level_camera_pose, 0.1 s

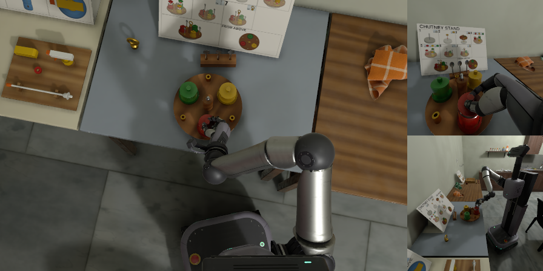R 8 1273 296, -48 72 51, 73 0 68, 3, tips 12 28 104, 13 50 105, 6 38 53, -8 35 47. Base. Camera 1411, 0 98 20, 100 0 0
R502818324452572551573500568003t500500500i500500500m500500500r500500500 B500500500

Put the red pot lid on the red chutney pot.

R502820324451571551573502568000t501513495i502487495
